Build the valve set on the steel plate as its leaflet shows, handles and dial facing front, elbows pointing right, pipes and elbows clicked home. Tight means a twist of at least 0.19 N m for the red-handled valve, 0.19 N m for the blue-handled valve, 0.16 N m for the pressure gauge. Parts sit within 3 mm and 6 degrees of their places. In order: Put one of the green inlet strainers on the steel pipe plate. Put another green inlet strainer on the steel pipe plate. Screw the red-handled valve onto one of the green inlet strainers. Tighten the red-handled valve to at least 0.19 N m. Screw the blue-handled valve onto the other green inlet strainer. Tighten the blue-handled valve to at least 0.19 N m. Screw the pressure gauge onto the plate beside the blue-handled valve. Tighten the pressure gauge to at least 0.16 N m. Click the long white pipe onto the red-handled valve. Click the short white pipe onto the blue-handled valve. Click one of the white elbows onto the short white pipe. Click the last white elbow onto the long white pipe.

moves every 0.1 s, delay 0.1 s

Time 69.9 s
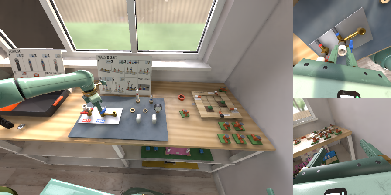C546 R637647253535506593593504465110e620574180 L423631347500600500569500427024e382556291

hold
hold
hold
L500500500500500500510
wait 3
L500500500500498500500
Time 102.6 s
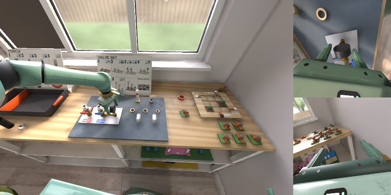C546 R638647253535506593593504465110e620574180 L444633346499600500475500403064e397543304

L500500500500473500500
hold
hold
L500500499500500500475
hold
hold
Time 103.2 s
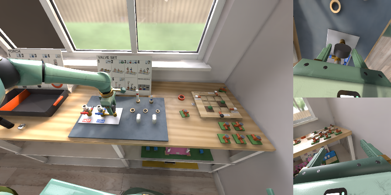C546 R637647253535506593593504465110e620574180 L444634346499600500499500400064e398542305

hold
hold
hold
hold
hold
L500499500500505500500
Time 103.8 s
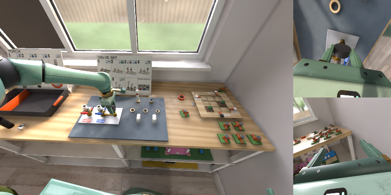C546 R637647253535506593593504465110e620574180 L444634346499600500499500400049e398542305

L500499500500524500500
L500499500500543500500
L500499500500550500500
L500499500500551500500
L500499501500552500500
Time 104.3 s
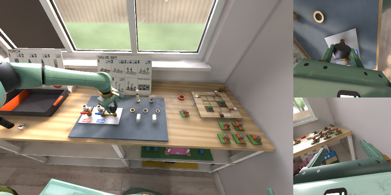C546 R638647253535506593593504465110e620574180 L444634346499600500432499427049e396546304

L500499501500551500500
L500499501500551500500
L500499501500552500500
L500499501500552500500e498504499
L500499501499551500500
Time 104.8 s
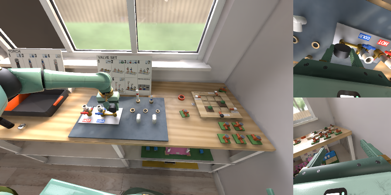C546 R638647253535506593593504465110e620574180 L444634346499600500400499506049e395549303

L500499501499551500500
L500499501500552500500
L500499500500551500500
L500499500499551500500e500504499
L500499500499551500500
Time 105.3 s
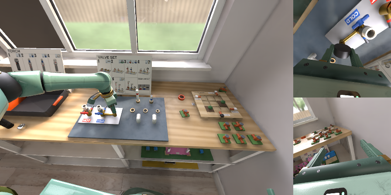C546 R638647253535506593593504465110e620574180 L444633346499600500458500591049e393553301

L500499500499551500500
L500499500499552500500
L500499500499552500500e500503500
L500499500499551500500
L500499500499551500500
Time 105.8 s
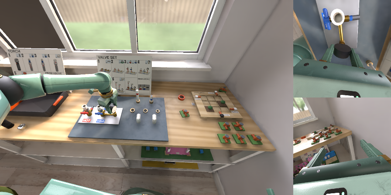C546 R637647253535506593593504465110e620574180 L444633346500600500544500590049e393555301

L500499500499552500500
L500499500499552501500
L500499500499551501500e501502500
L500499500499546501500
L500499500500528501500
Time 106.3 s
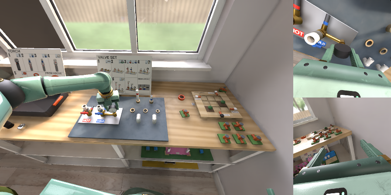C546 R638647253535506593593504465110e620574180 L444634346500600500599500515049e392558300

hold
hold
L500499500500500501515
hold
hold
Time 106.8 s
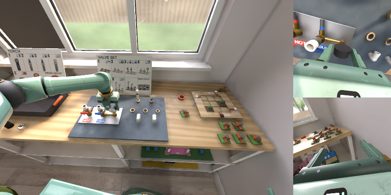C546 R638647253535506593593504465110e620574180 L444633346500600500600500499064e392558300

hold
L499500499
L499500499500487500500
L500500500500465500500
L500500500500452500500
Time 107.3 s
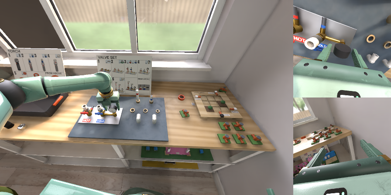C546 R637647253535506593593504465110e620574180 L444633346499600500597501524064e393558300

L500500500500449500500e501493502
L500499500500448500500
L500499500500449500500
L500500499500449500500
L500500499500448500500
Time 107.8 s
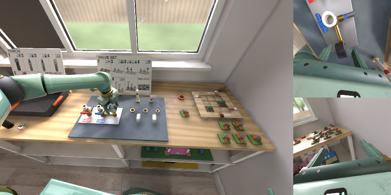C546 R637647253535506593593504465110e620574180 L444633346499600500534500594064e393555301

L500499500500449500500
L500499500500449500500e502492502
L500500500500449501500
L500499500500449500500
L500500499500449500500
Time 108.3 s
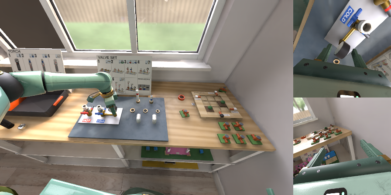C546 R638647253535506593593504465110e620574180 L444634347499600500450500586064e394552302

L499500500500449500500
L500499500500449500500
L500499499500449500500e503491503
L501499499500448500500
L500499500500449500500
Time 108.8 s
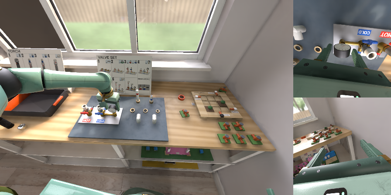C546 R637647253535506593593504465110e620574180 L444633346499600500400499506064e395549303

L499500500500449500500
L500500500500449500500
L500500500500448500500
L500499500500449500500
L500499499500449501500e505490503
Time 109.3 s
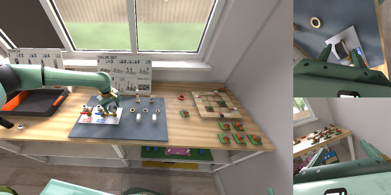C546 R637647253535506593593504465110e620574180 L444634346500600499440499420064e396546303

L500499499501449501500
L500499500501462500500
L500500500500483500500
hold
L500500500500500500460
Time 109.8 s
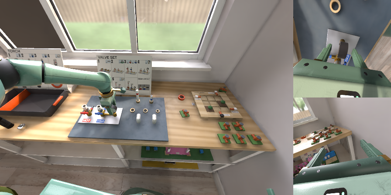C546 R637646253535506593593504465110e620574180 L444633346499600500499500400064e398542305

L500499500500500500460
L500499500500500500463
hold
hold
L500499501500514500500
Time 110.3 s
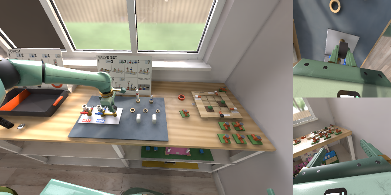C546 R637646253535506593593504465110e620574180 L444633346499600499499499400021e398542305

L500500501500535499500
L500500501500549499500
L500500500500552499500
L500500500500552499500e497505498
L500500501499551500500
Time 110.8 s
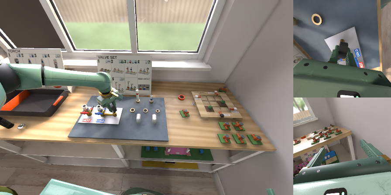C546 R637646253535506593593504465110e620574180 L444633346499600500432499426021e396546304

L500500501499552500500
L500500500499552500500
L500500500499551500500
L500500500499552500500
L500500500499552500500
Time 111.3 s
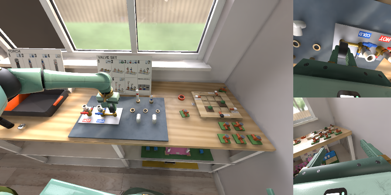C546 R638647253535506593593504465110e620574180 L444634346500600501403499525021e394550302

L500500500499552500500
L500500500499551501500e500503500
L500500500499552501500
L500500500499551501500
L500500500499551501500
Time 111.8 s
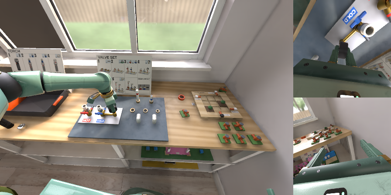C546 R637646253535506593593504465110e620574180 L444633346500600500458500591021e393552301

L500500500500552501500
L500500500500552501500e501503500
L500500500500551501500
L500500500500552501500
L500500500500552501500
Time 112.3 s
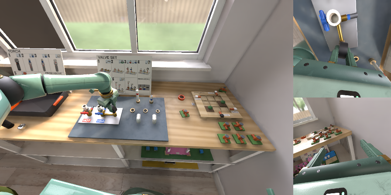C546 R638647253535506593593504465110e620574180 L444634346500600500552500585021e393555301

L500500500500552500500
L500500500500551500500
L500500500500551500500e500502500
L500500500500537500500
L500500500500517500500
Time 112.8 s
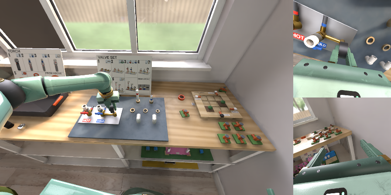C546 R637647253535506593593504465110e620574180 L444634346500600500600500507021e393558300

hold
hold
L500500500500500500540
L500500500500500500540
L500500500500500500531
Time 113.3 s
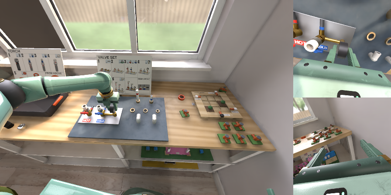C546 R637646253535506593593504465110e620574180 L444634346500600500600500498061e393558300

hold
L499499500500495500500
L499499500500476500500
L500500500500457501500
L501500500500450501500
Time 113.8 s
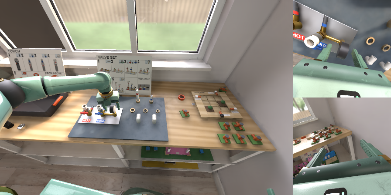C546 R637646253535506593593504465110e620574180 L444634346499600500594501533064e393557300

L500499500501449500500
L499499500501448500500
L500499500500449500500e502492502
L500500500500449500500
L500500500500449500500
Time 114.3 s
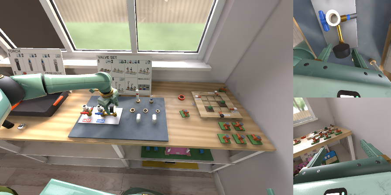C546 R638647253535506593593504465110e620574180 L444634347499600500535500594064e393555301

L500499499500448500500
L500499499500449500500
L500500500500449500500
L500500500500449500500e503492503
L500499500500448500500
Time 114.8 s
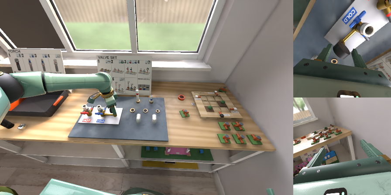C546 R637647253535506593593504465110e620574180 L444634347499600500442500581064e394553302

L500499500500449500500
L500500499500449500500
L500500499500448500500
L500499500500448500500
L500499500500449500500
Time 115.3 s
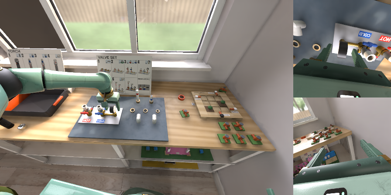C546 R637647253535506593593504465110e620574180 L444634346499600500401499486064e395549303

L500499500501449500500e504491503
L500500500500449500500
L500499500500449500500
L500500499500449500500
L500500499501449500500
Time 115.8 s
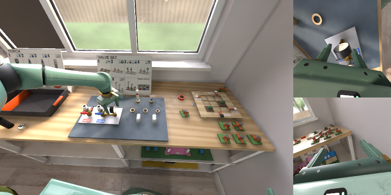C546 R637647253535506593593504465110e620574180 L444634347499600500457499410064e397545304

L500500500500454500500
L500499500500473500500
L500499500500491500500
hold
L500500500500500500475
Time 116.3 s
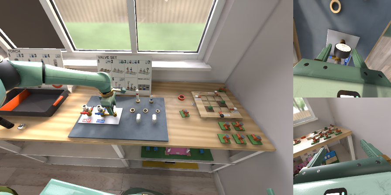C546 R637647253535506593593504465110e620574180 L444634347500600500499500400064e397543304

hold
hold
hold
L500500501501506500500
L500500501501525500500
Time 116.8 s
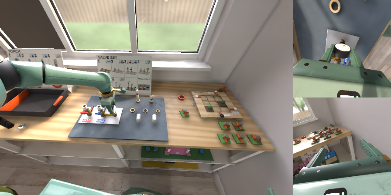C546 R637647253535506593593504465110e620574180 L444634346499600499496499400048e397544305

L500500501500543500500e498503499
L500500501500550500500
L500500501500552500500
L500500501500552500500
L500500501500552500500
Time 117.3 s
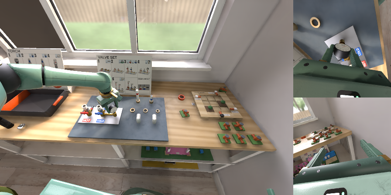C546 R637646253535506593593504465110e620574180 L444634346499600500426499433049e396546304

L500500501500552499500
L500500501500552499500e499504499
L500500501500552500500
L500500501499551500500
L500500501499552500500
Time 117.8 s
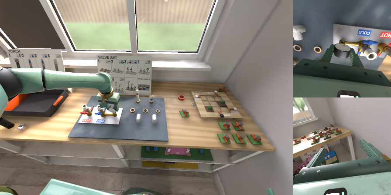C546 R638647253535506593593504465110e620574181 L444634346499600500403499525049e395549303

L500500501499553500500
L500500501500553500500
L500500501499552500500
L500500501499552500500
L500500501499552499500e499503499
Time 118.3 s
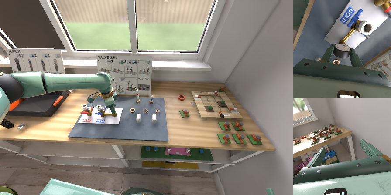C546 R638647253535506593593504465110e620574181 L444634346499600500467500594049e394553302

L500500501499552499500
L500500501499552500500
L500500501499552500500
L500500501499552500500
L500500500499551500500
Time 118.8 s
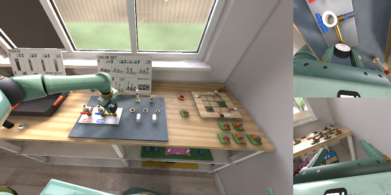C546 R637647253535506593593504465110e620574180 L444634347499600501568500573049e393557301

L500500500499552500500e501503500
L500500500499552500500
L500500500499547501500
L500500500499527501500
L500500500499509501500
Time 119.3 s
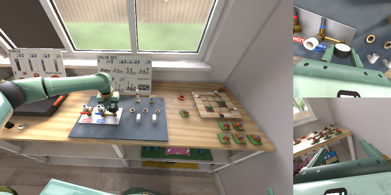C546 R638647253535506593593504465110e620574180 L444634346500600500600500500049e392559300

hold
hold
L500500500499500501515
hold
hold
L499499500
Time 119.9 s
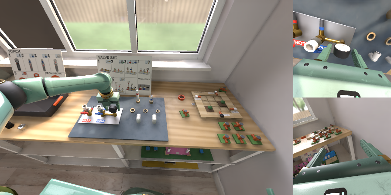C546 R637647253535506593593504465110e620574180 L444634346500600500600500498063e393559300

L499499500500495500500
L499500500500476500500
L500500500500457500500
L500499500500450500500
L500500500500449500500e501492502
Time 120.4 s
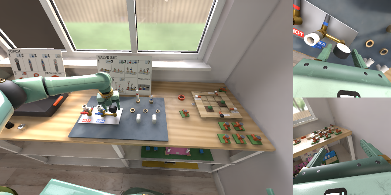C546 R637647253535506593593504465110e620574180 L444634347500600500591500542064e393558300

L500500500500449501500
L500499499500449501500
L500499499500448500500
L500500499500448500500
L500500500500449500500
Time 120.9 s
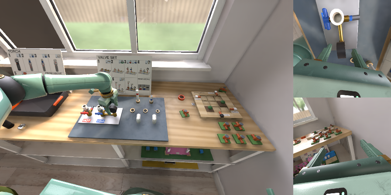C546 R637647253535506593593504465110e620574180 L444634347499600500525501597064e393555301

L500499500500449500500
L500499500500449500500e501492502
L500500500500449500500
L500500500500449501500
L500499500500448501500
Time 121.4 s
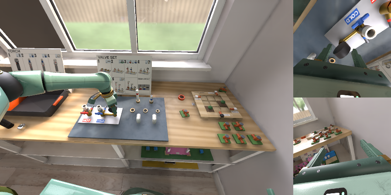C546 R637646253535506593593504465110e620574180 L444634347500600500427500568064e394551302

L500499499500448500500
L500499500501453500500
L500500500500473500500
hold
hold
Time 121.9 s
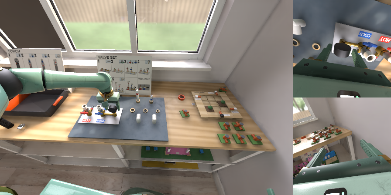C546 R637646253535506593593504465110e620574180 L444634347499600500400499502063e395550303

L499500499500500500475
hold
hold
L500499500
L500499500500505500500e500497500
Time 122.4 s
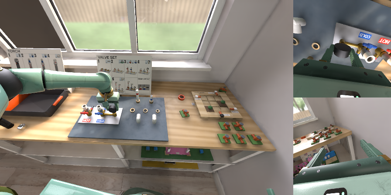C546 R637646253535506593593504465110e620574180 L444634346499600499400499501049e395550303

L500499500500524500500e500499500
L500500500500543500500
L500500500500550500500
L499500500500550500500
L499499500500550500500
